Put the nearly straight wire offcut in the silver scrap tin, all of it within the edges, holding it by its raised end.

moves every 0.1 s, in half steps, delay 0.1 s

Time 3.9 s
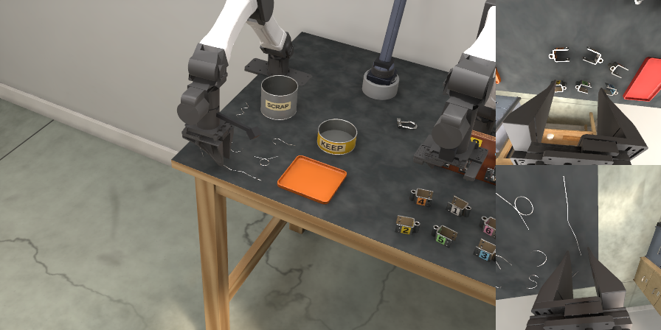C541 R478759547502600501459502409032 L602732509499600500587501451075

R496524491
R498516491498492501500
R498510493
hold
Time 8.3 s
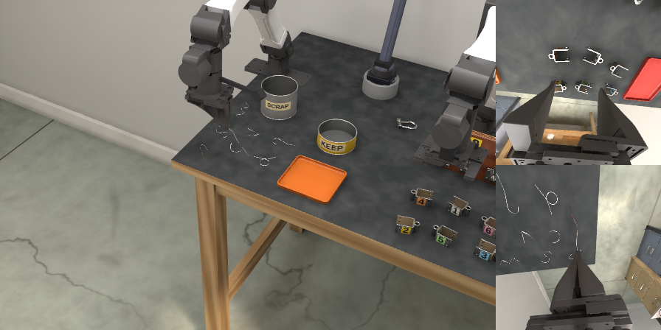C541 R480737553501600498463498407000 L602732509499600500587501451075

hold
hold
hold
hold
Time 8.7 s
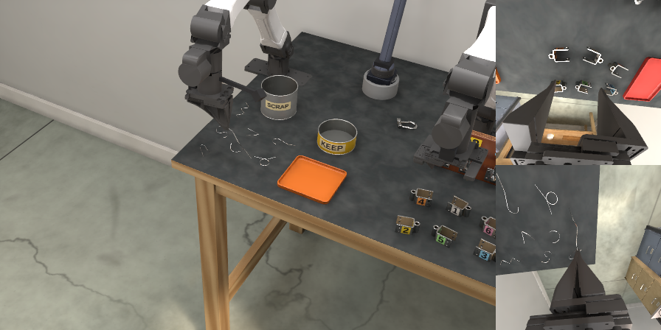C541 R480737553501600498463498407000 L602732509499600500587501451075

hold
R504492507
R508488515
R513482528498498499500
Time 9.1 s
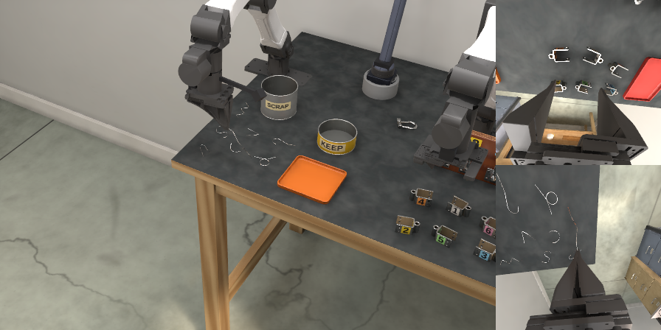C541 R480737553501600498463498407000 L602732509499600500587501451075

R517476542496498499500
R520470557
R522464572494498498500
R527456590
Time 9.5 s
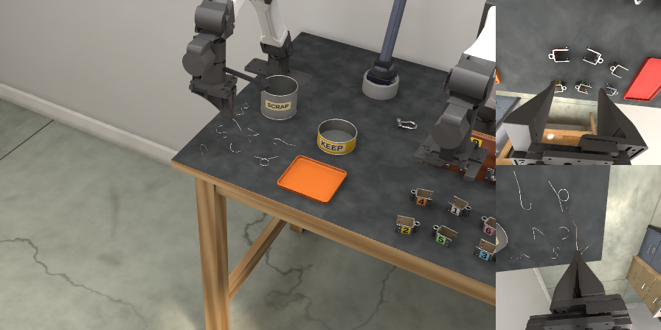C541 R482734559501600498463498407000 L602732509499600500587501451075

R530450608492496500500
R535446622492496500500
R537446628492494498500
R541452631492494498500
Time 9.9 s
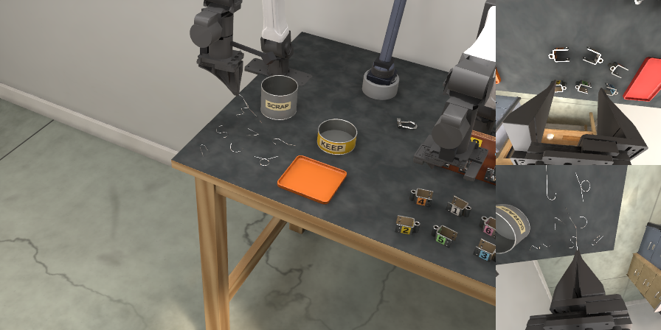C541 R486727575501600495463495407000 L602732509499600500587501451075

R544460634492492498500
R550470636490492497500
R554484635490492497500
R560510622
